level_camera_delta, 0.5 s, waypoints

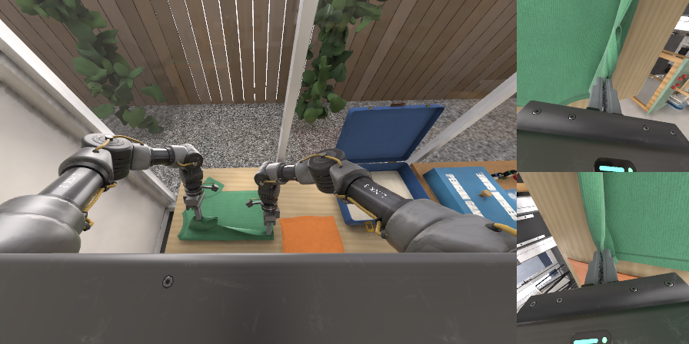R 46 794 184, 1 80 -60, -3 60 80, 4. L -264 754 239, 1 83 -55, 3 -55 -83, 4. Base. Head 0 58. Camera 839, 0 85 53, 100 0 0

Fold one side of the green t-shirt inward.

R500513509487500500496 L499541522490500500496 B500500500
